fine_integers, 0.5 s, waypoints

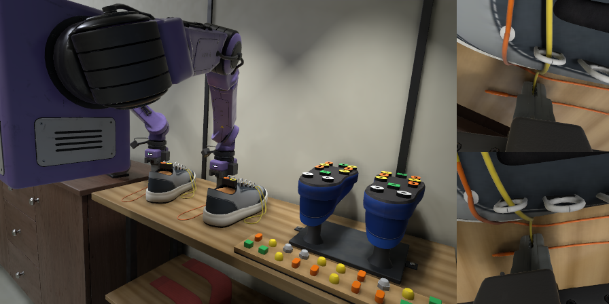R 561 -11 820, 0 0 -100, -99 -12 0, 4. L 509 271 820, 0 0 -100, -91 -41 0, 4. Base. Camera -131 -578 1124, 77 61 -17, 63 -78 5
56117,-1129,81957,-23492,20839,-51,359,50948,27145,82039,-26408,16989,44,364,0,0,0

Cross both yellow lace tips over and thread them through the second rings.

56218,-2871,90305,-29291,11710,-986,0,51680,25707,90322,-30747,6915,-985,0,0,0,1
